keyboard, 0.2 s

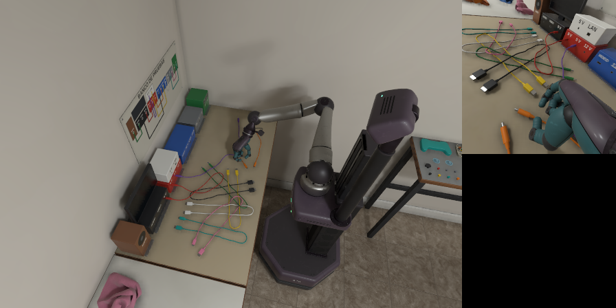R 64 1192 921, 18 93 -33, -89 0 -46, 10, tips 17 29 106, 17 64 108, 6 43 74, -10 40 66, -21 39 59. Base. Camera 1220, 0 78 63, 100 0 0

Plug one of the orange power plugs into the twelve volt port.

> d7 f17 s16 e1 j1
